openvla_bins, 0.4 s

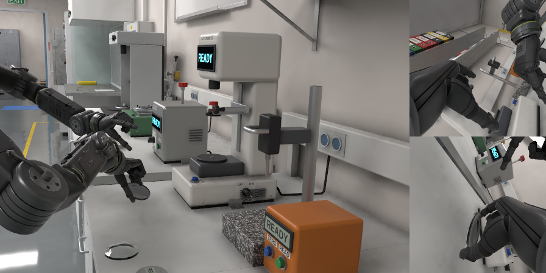R -183 143 1120, 41 85 35, 11 -42 90, 45, tips 13 0 104, 13 79 106, 5 37 57, -8 35 51, -18 34 46. L -209 3 1195, 81 56 -16, -28 62 73, 61, tips 13 10 103, 13 -89 104, 5 -37 63, -8 -34 55, -18 -33 50. Camera 408, 3 -98 -19

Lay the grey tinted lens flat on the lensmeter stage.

130 121 123 159 135 174 95 128 128 128 128 128 128 128 128 128 128 128 128 128 128 128 128 128 128 128 128 128 191 128 128 128 128 128 128 128 128 128 128 128 128 128 128 128
